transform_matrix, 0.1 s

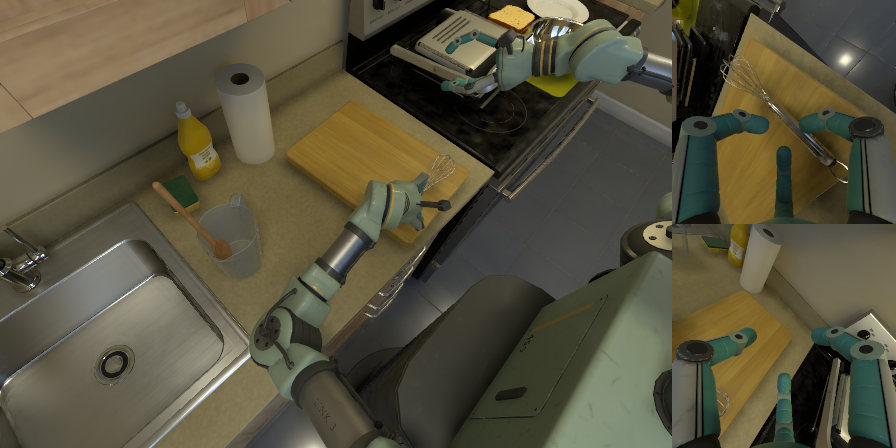R 500 -422 292, 82 30 -48, 37 -93 5, 70, tips 0 -43 146, 37 22 146, -37 22 146. L 411 -255 77, 5 -70 -71, -89 29 -35, 37, tips 0 27 133, 23 -13 132, -23 -13 132. Camera 241 221 740, 32 -39 -86, -71 -70 5
right matrix: 0.425 0.373 0.825 0.500 0.223 -0.926 0.305 -0.422 0.878 0.054 -0.476 0.292; gripper: 0.070; thumb: 0.000 -0.043 0.146; index: 0.037 0.022 0.146; middle: -0.037 0.022 0.146
left matrix: -0.452 -0.891 0.054 0.411 -0.649 0.286 -0.705 -0.255 0.612 -0.353 -0.707 0.077; gripper: 0.037; thumb: 0.000 0.027 0.133; index: 0.023 -0.013 0.132; middle: -0.023 -0.013 0.132

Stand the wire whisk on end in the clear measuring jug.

right matrix: 0.424 0.373 0.825 0.500 0.222 -0.926 0.305 -0.423 0.878 0.054 -0.476 0.292; index: 0.037 0.021 0.146
left matrix: -0.450 -0.891 0.055 0.411 -0.649 0.284 -0.705 -0.254 0.613 -0.353 -0.707 0.077
